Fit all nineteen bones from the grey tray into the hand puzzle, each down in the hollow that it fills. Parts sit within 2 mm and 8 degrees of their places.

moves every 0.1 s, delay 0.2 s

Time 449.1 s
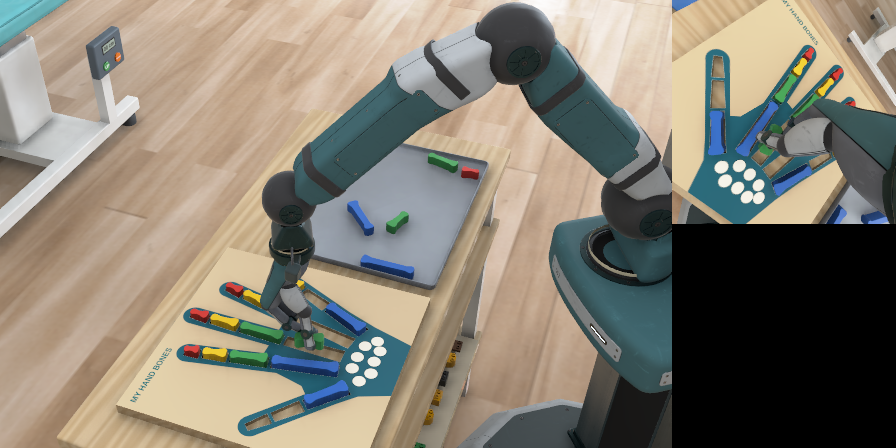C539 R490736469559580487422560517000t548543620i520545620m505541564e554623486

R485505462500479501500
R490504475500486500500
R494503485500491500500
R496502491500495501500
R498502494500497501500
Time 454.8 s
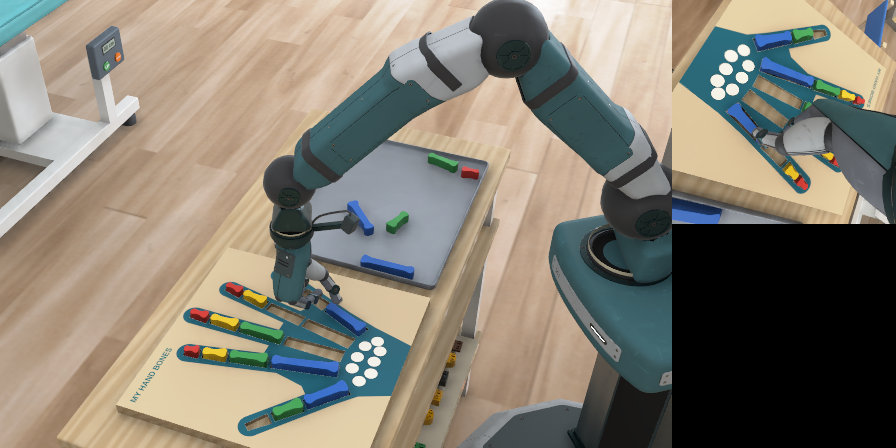C539 R491737497532580550456560433000t555542618i520546620m505541564e554623492

R517500554500476500500
R517500554500476500500
R517503554500477500500
R517506553500478500500
R514507545500481500500
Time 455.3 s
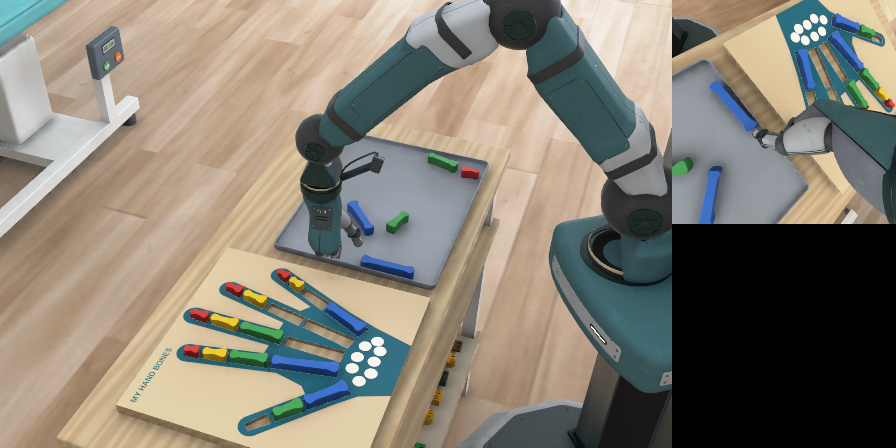C539 R499737527508580560489560421000t555542618i520546620m505541564e559620504

R512507535500485500500
R508506523500490500500
R504505514500494500500
R502502507500497500500
hold
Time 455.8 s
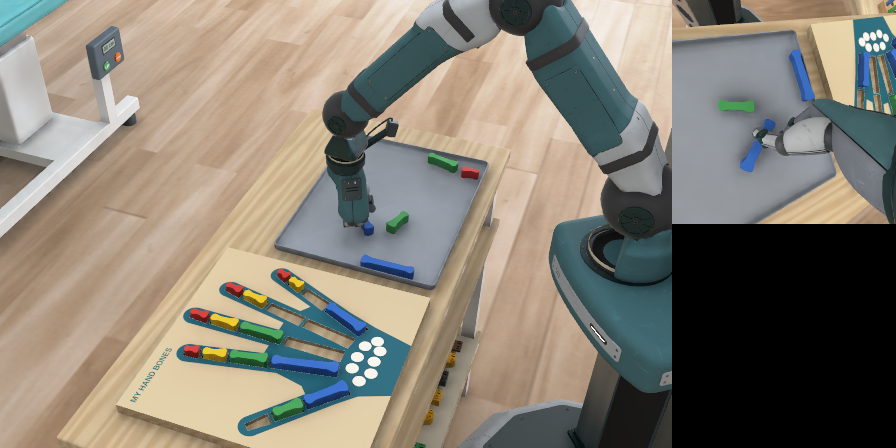C539 R505741549488580559515560422000t555542618i520546620m505541564e561621514

hold
hold
hold
R500505500t500499500
R499510500
R499511500
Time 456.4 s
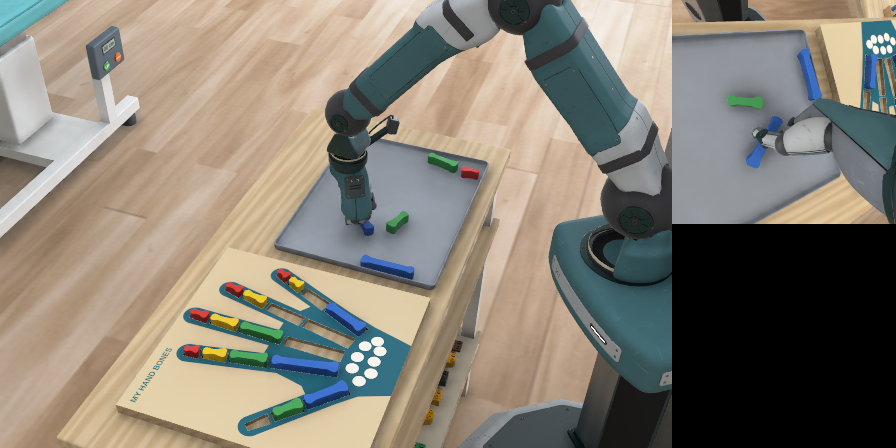C539 R505741551487580559517560422000t555542618i520546620m505541564e561621515

R500509500t500499500
R500506500
R500504500
hold
hold
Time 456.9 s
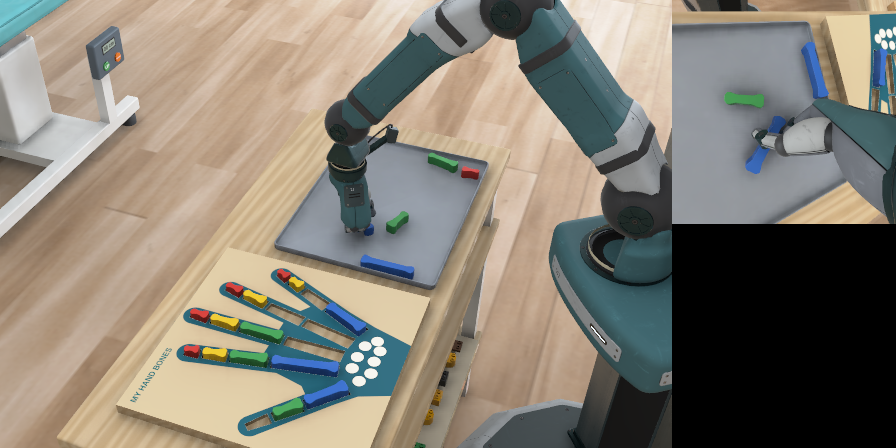C539 R505746551487580559517560422000t555540618i520546620m505541564e559623516

hold
Rt497503500
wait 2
Rt497503500
Rt497503500
hold
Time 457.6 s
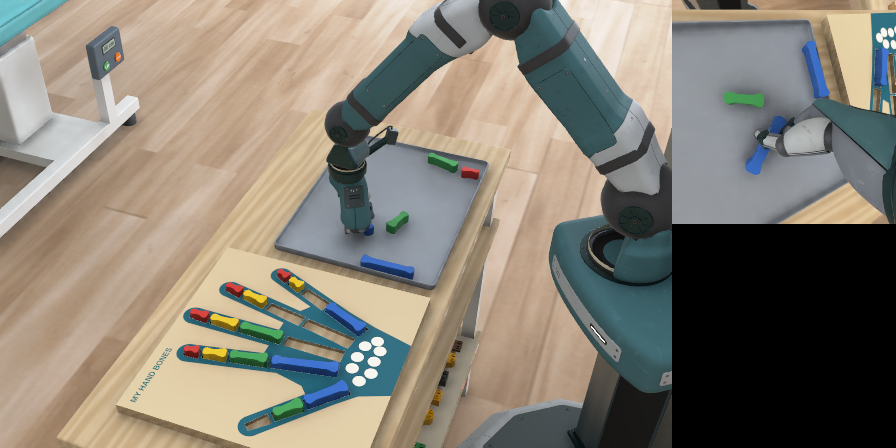C539 R505747551487580559517560422000t552543618i520546620m505541564e559623516

Rt497502500
hold
Rt497502500i500499500
Rt497503500
hold
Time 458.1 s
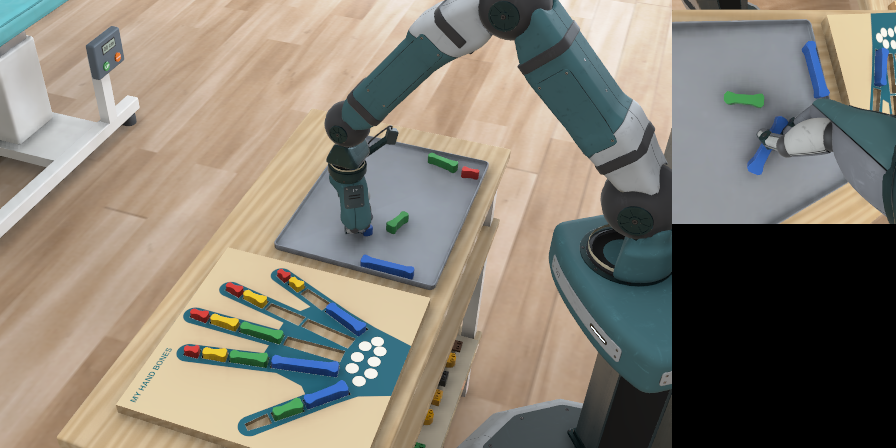C539 R505747551487580559517560422000t549545618i520545620m505541564e559623516

hold
Rt498502500
R500499500
R500494500
R500488500
R500482500
R500480500
R500487500
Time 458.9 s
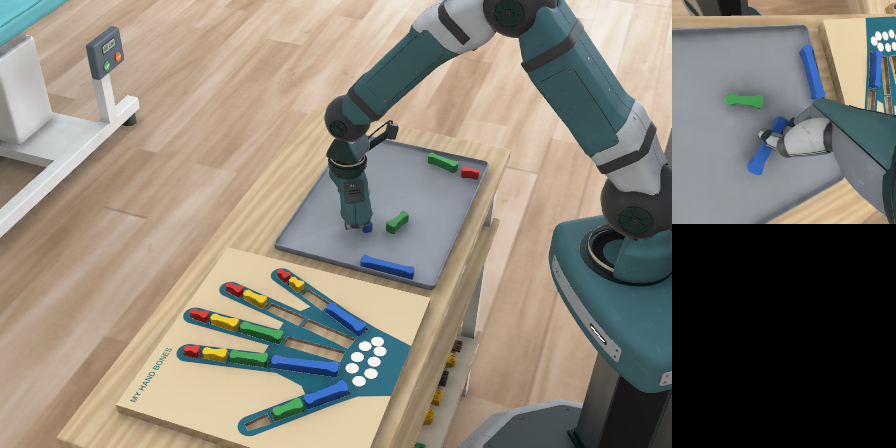C539 R505743551487580559517560422000t548546618i520546620m505541564e560622515

R500496500
hold
hold
R499494497500503500500
R497490493500507500500
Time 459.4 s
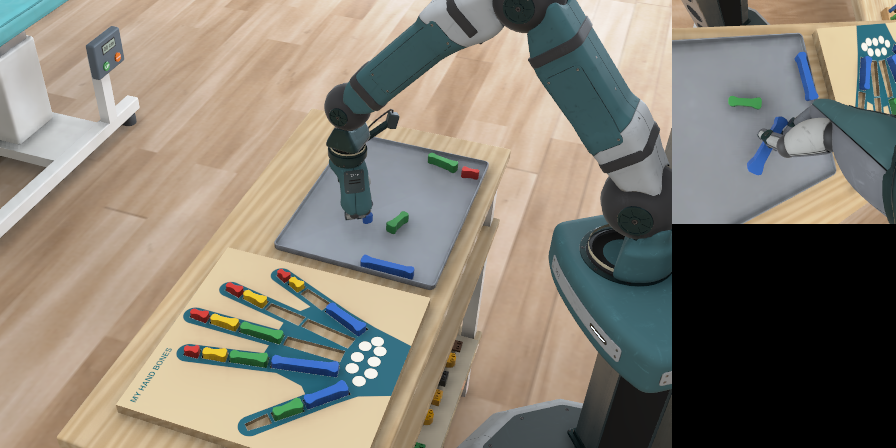C539 R505739551487580559517560422000t548546618i520546620m505541564e563620514

R495492488500514500500
R493497482500520500500
R490500475500528500500
R489501471500534500500
R489500470500537500500
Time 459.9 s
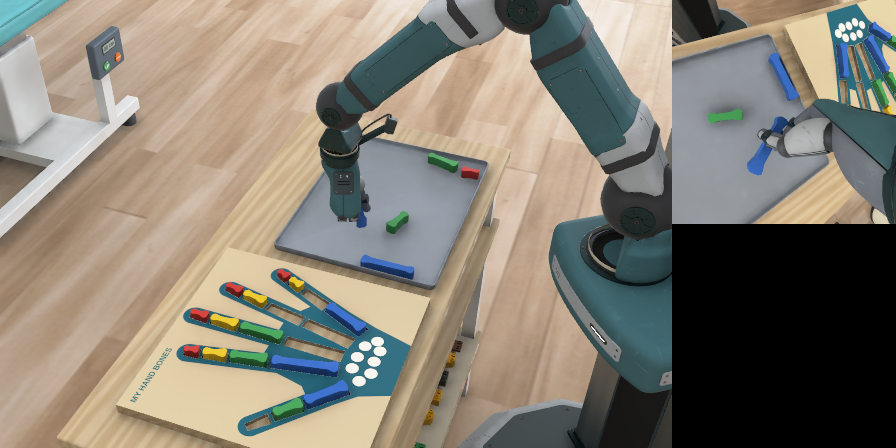C539 R503736544502580560497560420000t548546618i520546620m505541564e563619511

R490500470500537500500
R491501470500537500500
R492500470500537500500
R494500470500538500500
R495500470500538500500
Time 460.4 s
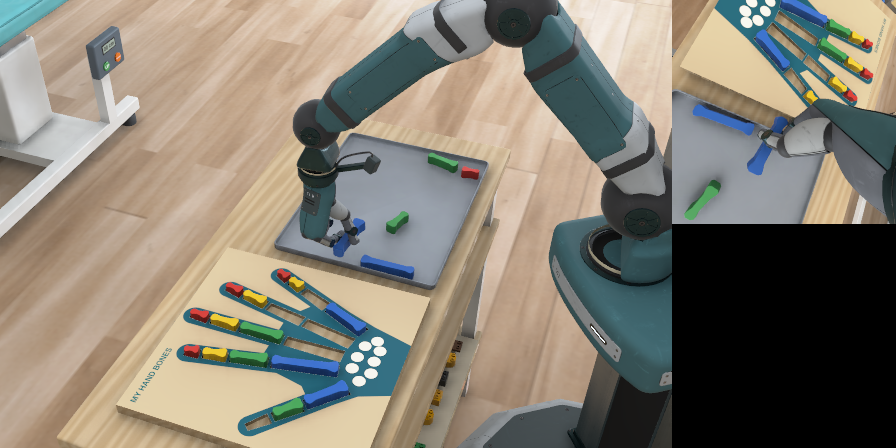C539 R500736527540580545446560441000t548546618i520546620m505541564e558621506

R495500469500537500500
R496500469500537500500
R497501469500538500500
R498502468500537500500
R499502467500537500500
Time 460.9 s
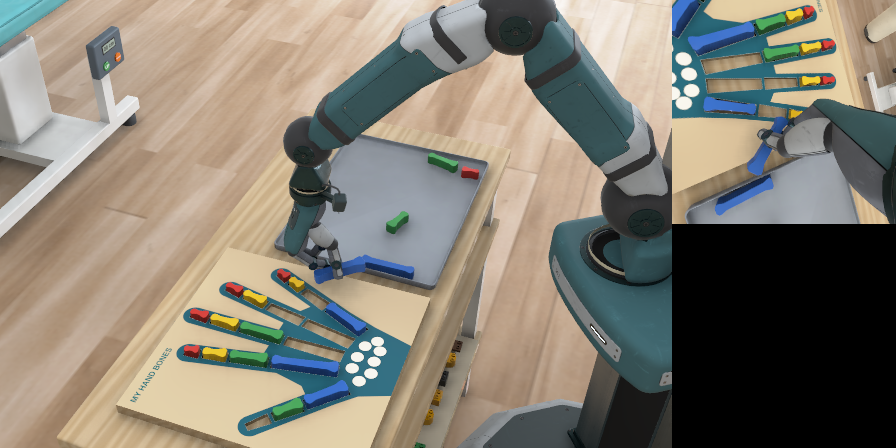C539 R498736508560580507421561490000t548546618i520546620m505541564e557621501

R500502467500537501500
R500503471500531501500
R500502477500524500500
R499502484500517500500
R500502490500510500500
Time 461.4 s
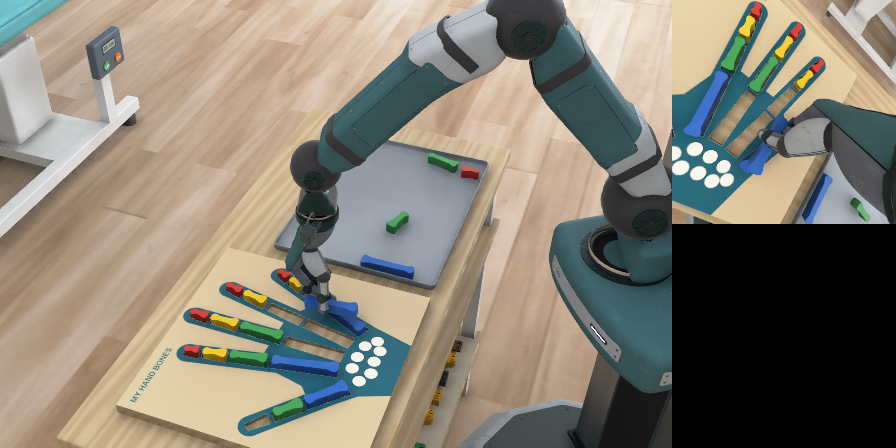C539 R498737490552580470431560539000t548546618i520546620m505541564e558619495

R500502494500507500500
R500502496500505500500
R500502497500503500500
R500502498500502500500
R500502499
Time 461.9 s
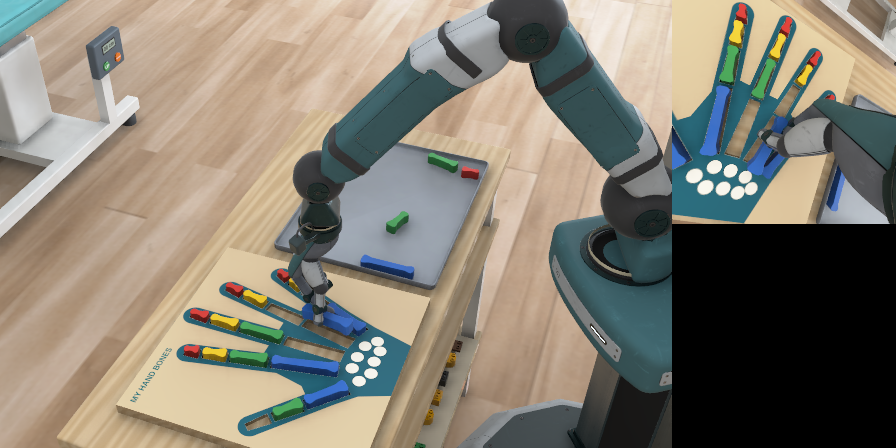C539 R498738485547580462438560551000t548546618i520546620m505541564e559619493

R500502499
hold
hold
hold
R501500502
R501501503
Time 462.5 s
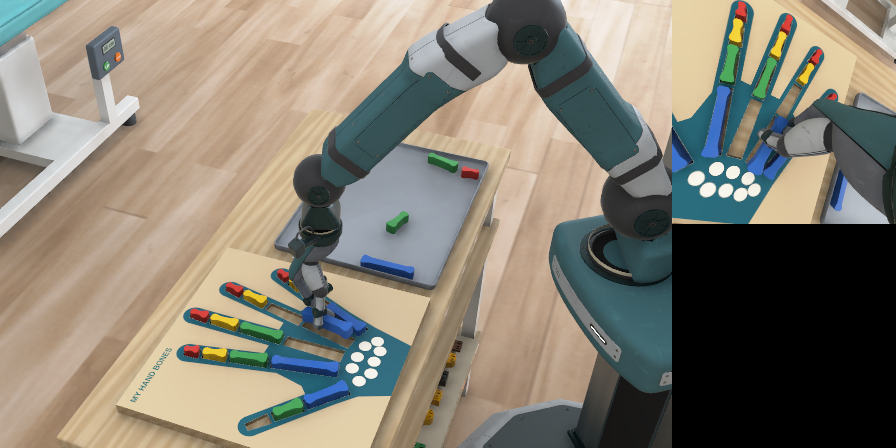C539 R498739485546580461439560551000t548546618i520546620m505541564e558619492

R500502502
R500503499
R500504498
R500504498
R500504499
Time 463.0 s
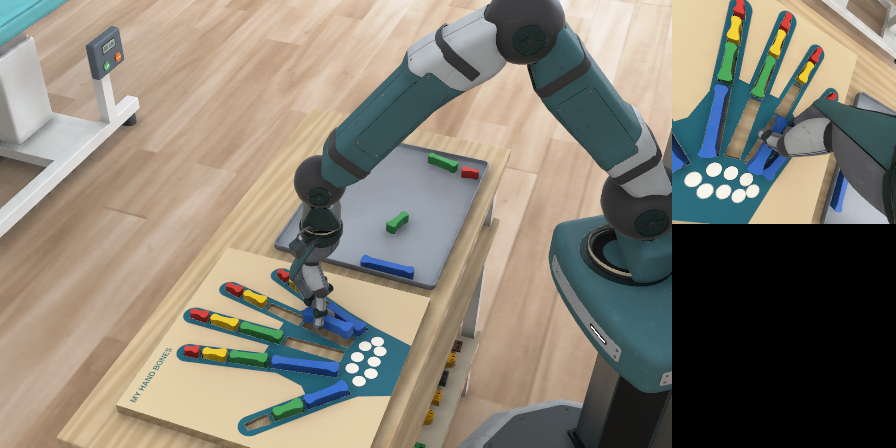C539 R498740485546580461439560551000t548546618i520546620m505541564e558620493

R500504500
R500504500
R500505500
R500506500
R500506500
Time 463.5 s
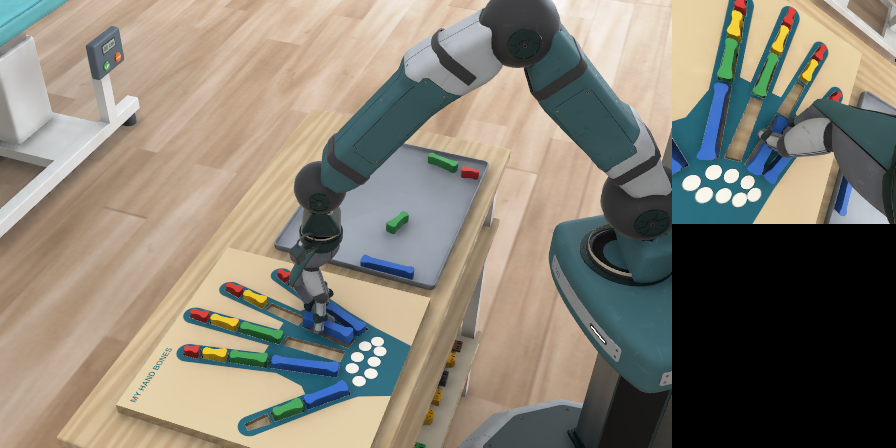C539 R498743485546580461439560551000t548546618i520546620m505541564e556621492

hold
hold
hold
Rt514487499
Rt516480500
Rt516478499i500500499
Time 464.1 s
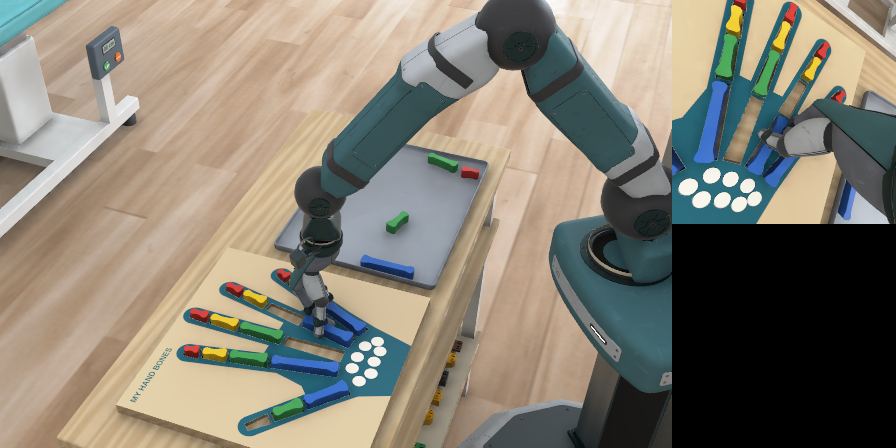C539 R498745485546580461439560551000t548546618i520545620m505541564e555622492

Rt509498497
Rt501508498
Rt495513500i500500501
Rt492509501
Rt492506501
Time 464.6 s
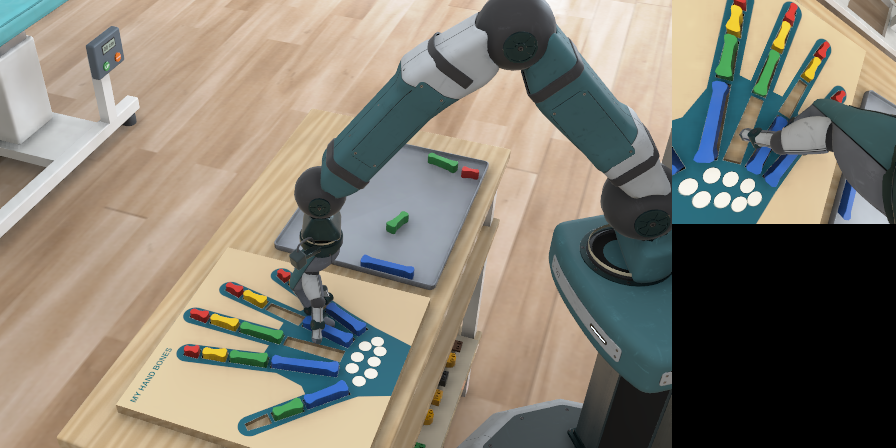C539 R498745485546580461439560551000t566531616i520545619m505541564e555622492

hold
hold
hold
R501494500
R501488502
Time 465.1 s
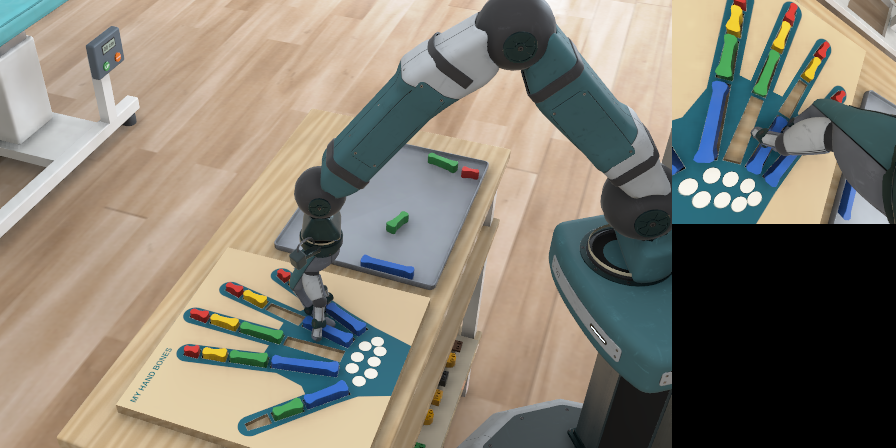C539 R498745485546580461439560551000t556541618i520545620m505541564e555622492

R503483505500503500500
R507482510500508500500
R513489520500515500500t499500501
R519496530500522500500
R526500540500530499500t499500500
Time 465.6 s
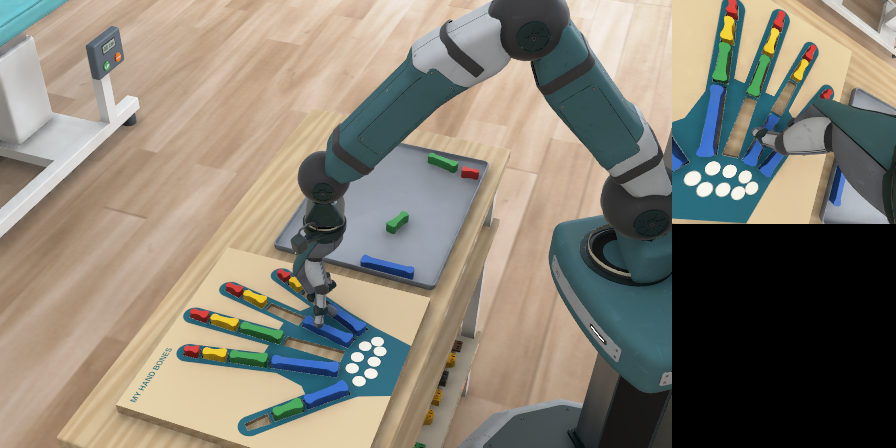C539 R499738487544580459442560555000t556542618i520545620m505541564e560618493

R531500547500537500500
R533500550500540500500
R532500549500541500500
R531500548500541500500
R530501548500540500500
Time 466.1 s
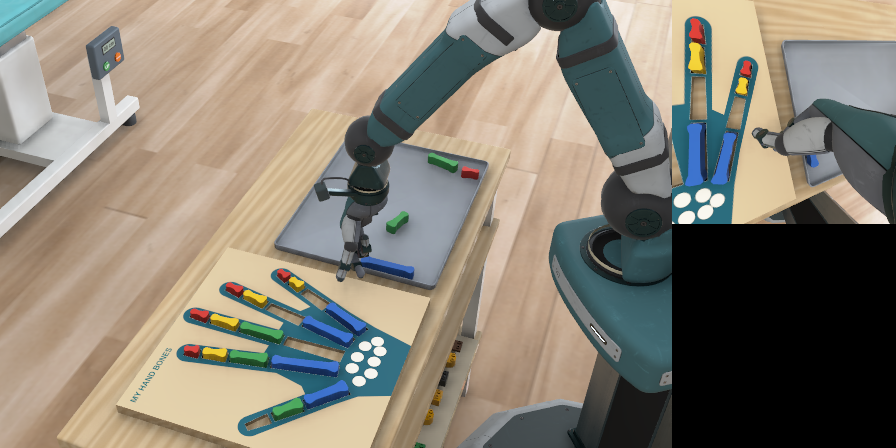C539 R512737509513580441483560578000t555542618i520545620m505541564e571612502

R529503549500540499500
R526506548500540500500
R521508541500534500500
R517508531500527500500
R511507521500518500500
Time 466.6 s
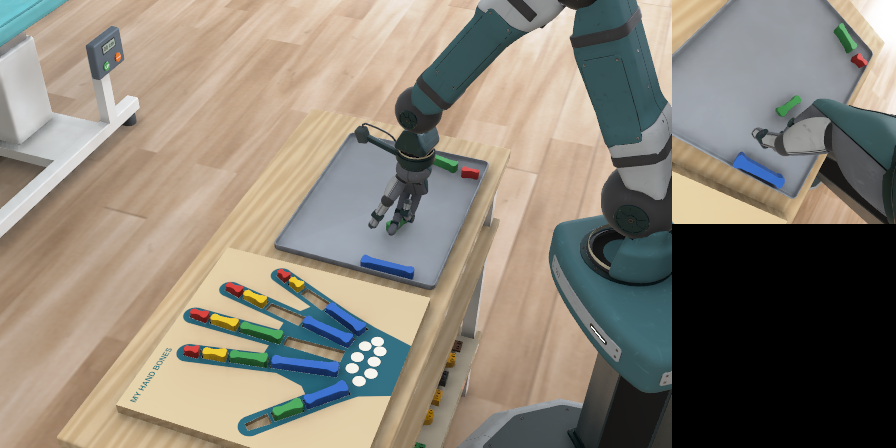C539 R525738536468580449542560568000t555541618i520545620m505541564e580610511

R506505513500511500500
R502503506
R501501502
R500500500500500500500
hold
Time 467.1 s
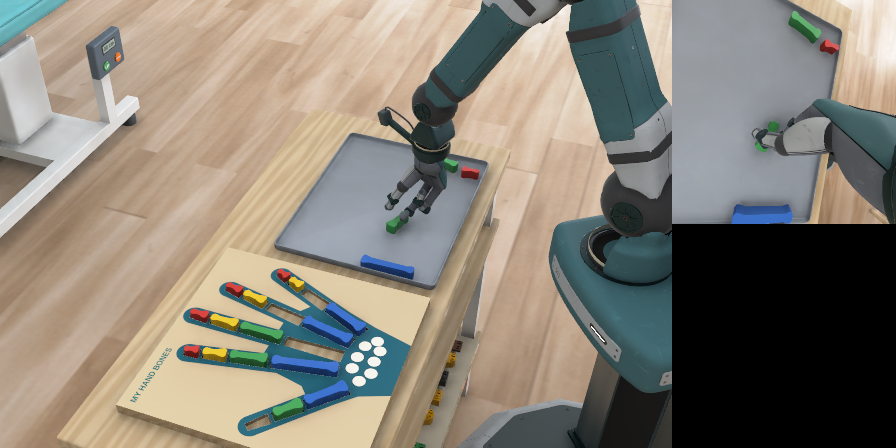C539 R530741547454580461560560552000t555541618i520545620m505541564e580611516

hold
hold
R500505500t500499500i500501500
R500509500
R500511500
R500509500
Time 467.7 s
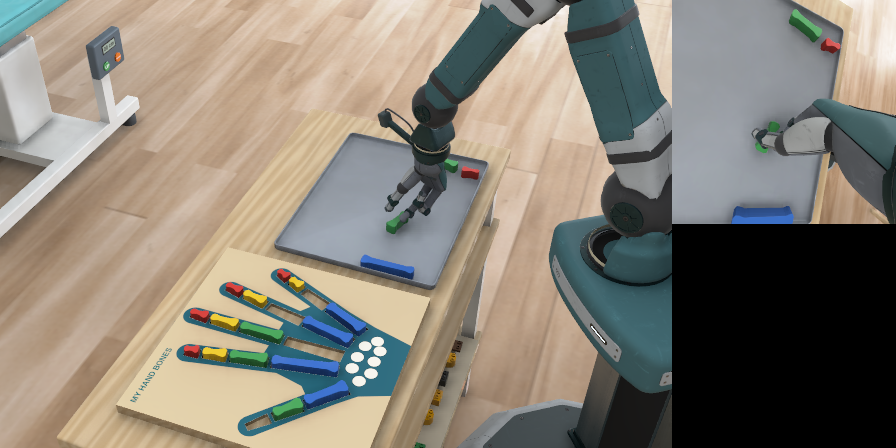C539 R530743547454580461560560552000t555541618i520545620m505541564e579612516

R500506500
R500504500i500499500
hold
hold
hold
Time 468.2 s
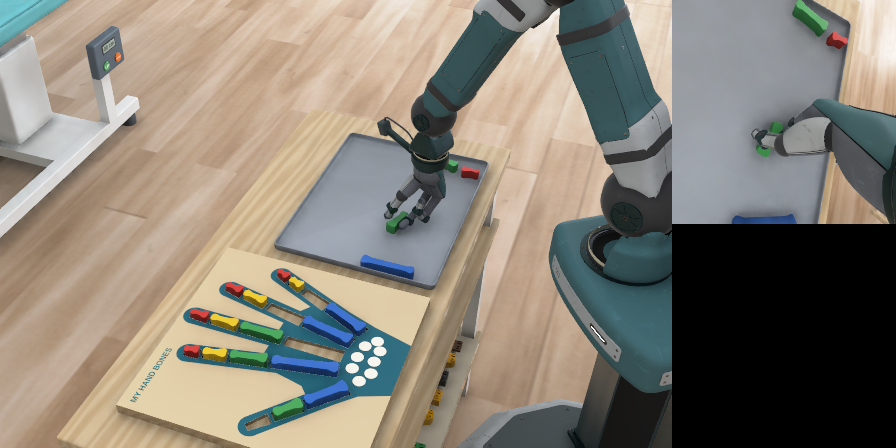C539 R530747547454580461560560552000t555540618i520545620m505541564e577613519

Rt497503500i500501500
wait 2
Rt497503500
Rt497503500i500499500
hold
Rt497502500
